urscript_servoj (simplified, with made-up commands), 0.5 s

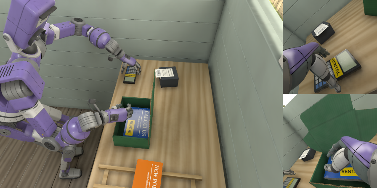R joints 39 13 23 126 54 -83 42, 507 -200 172, 28 82 -50, 95 -32 0, 24, tips 15 27 125, 21 66 125, 4 67 125, -12 67 122. L joints 94 55 -79 104 47 -53 44, 571 200 32, 2 0 -100, -97 25 -2, 96, tips 15 12 123, 21 -106 124, 4 -106 125, -13 -107 122. Torso joints 372. Base. Camera 518 -870 984, 8 67 -74, 99 -13 -1
right: servoj([0.6886, 0.2192, 0.3950, 2.2030, 0.9340, -1.4471, 0.7345])
right: rq_move(191)
right: set_thumb([0.015, 0.027, 0.125])
right: set_index([0.021, 0.066, 0.125])
right: set_middle([0.004, 0.067, 0.125])
right: set_ring([-0.012, 0.067, 0.122])
left: servoj([1.6368, 0.9685, -1.3704, 1.8122, 0.8235, -0.9209, 0.7595])
left: rq_move(0)
left: set_thumb([0.015, 0.012, 0.123])
left: set_index([0.021, -0.106, 0.124])
left: set_middle([0.004, -0.106, 0.125])
left: set_ring([-0.013, -0.107, 0.122])
set_torso([0.372])
set_base([0.000, 0.000, 0.0000])

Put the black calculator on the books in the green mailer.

right: set_index([0.021, 0.067, 0.125])
right: set_middle([0.004, 0.067, 0.126])
right: set_ring([-0.012, 0.066, 0.122])
left: servoj([1.5984, 0.9525, -1.3757, 1.7816, 0.7847, -0.8856, 0.7693])
